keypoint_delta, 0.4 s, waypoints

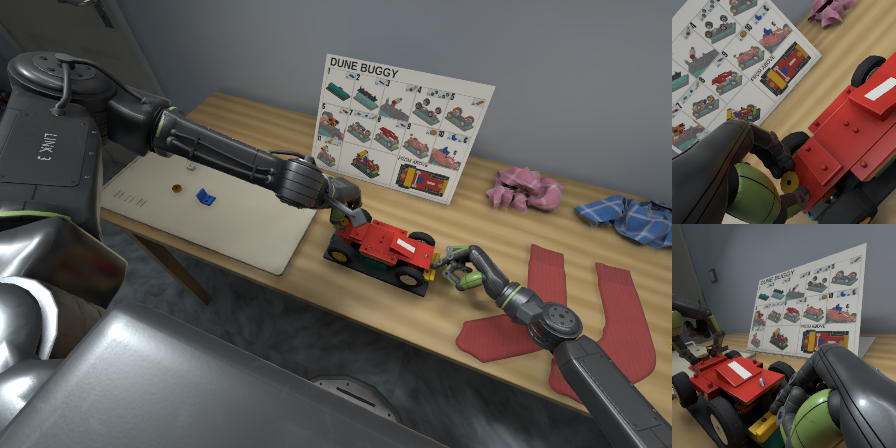R 216 564 293, -81 52 28, 8 -37 93, 0, tips 21 44 80, 18 41 122, 6 43 75, -10 40 66, -22 39 60. L 17 528 385, -1 100 0, -61 -1 -79, 22, tips 26 -28 123, 24 -65 124, 5 -64 123, -10 -41 59, -22 -39 53. Base. Head 22 55. Camera 628, 0 82 58, 100 0 0

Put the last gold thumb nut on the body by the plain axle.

R502505498501502501502502501t500499499i500497498m500500500r500500500l500500500 L500472501491501492509501507t489505501i500495501m501493502r500500505l500499506 B500500500 E497499
